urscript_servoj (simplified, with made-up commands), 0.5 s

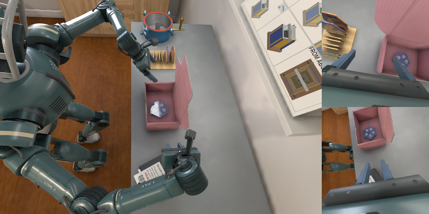R joints 89 39 -53 59 -76 107 -61, 558 -247 191, -1 57 -82, 100 1 -1, 31. L joints 97 41 -79 113 -111 92 70, 511 143 139, 56 2 -83, 1 -100 -1, 110. Torso joints 295. Base. Camera 440 -399 795, 12 46 -88, 99 -7 10
right: servoj([1.5531, 0.6830, -0.9269, 1.0355, -1.3186, 1.8750, -1.0709])
right: rq_move(184)
left: servoj([1.7005, 0.7077, -1.3868, 1.9707, -1.9444, 1.6071, 1.2274])
left: rq_move(0)
set_torso([0.295])
set_base([0.000, 0.000, 0.0000])

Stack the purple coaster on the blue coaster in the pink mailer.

right: servoj([1.5531, 0.6836, -0.9272, 1.0376, -1.3197, 1.8742, -1.0707])
left: servoj([1.5340, 1.1229, -1.4099, 2.1672, -2.2901, 1.2782, 1.1268])
